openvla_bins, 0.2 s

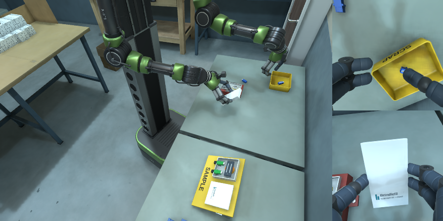R 310 -72 939, 76 62 20, -42 70 -57, 51, tips 0 -34 145, 12 34 147, -12 34 146. L 577 -209 1050, 11 67 74, 88 -41 24, 40, tips 0 29 130, 12 -28 131, -12 -28 131. Base. Camera 781, -11 -66 -74

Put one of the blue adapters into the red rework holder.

128 128 128 128 128 128 74 128 128 128 128 128 128 128 128 128 95 125 136 127 124 125 80 128 128 128 128 128 128 128 128 128 128 128 128
